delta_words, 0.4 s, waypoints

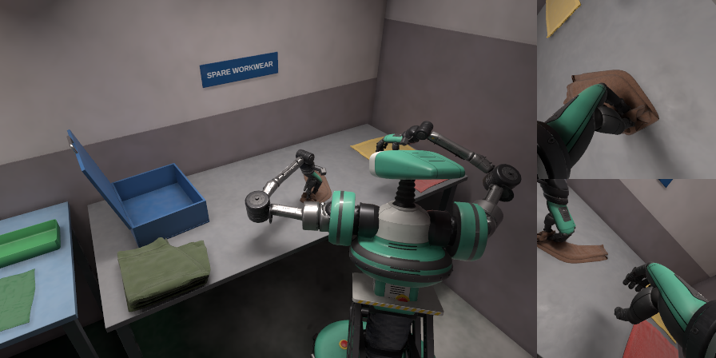R 490 800 1376, -14 98 16, -65 -21 73, 48, tips 15 15 125, 21 79 126, 4 78 126, -13 79 121, -27 81 109. L 154 971 1326, -28 94 -20, -71 -35 -61, 1, tips 15 -35 126, 22 -51 126, 7 -52 126, -13 -47 121, -28 -49 109. Base. Camera 1003, -2 55 84, 100 4 0

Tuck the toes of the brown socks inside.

R right 0 close 1t500500500m500500500r500500500l500500500 L right 4 away 4 tipaway 2 tipright 2 close 1t501486494i499500498m497496498r500492501l497489502 B500500500
